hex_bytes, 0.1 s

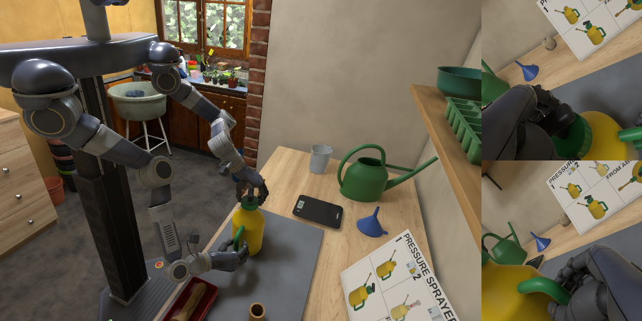R 32 730 650, 41 21 89, 91 0 -42, 18, tips 15 30 124, 21 64 125, 4 63 125, -13 64 121, -28 66 109. L 66 612 742, 0 100 -1, -99 0 12, 57, tips 15 -11 124, 21 -83 125, 4 -82 125, -13 -79 121, -27 -82 109. Base. Camera 855, 3 51 86, 100 -5 0

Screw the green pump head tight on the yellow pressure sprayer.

800800800800800800CFC8008008008008008008008008008008008008008008008047F88027FD7FF8D29298037EC7F9800800800800800800800800800800800800800800800
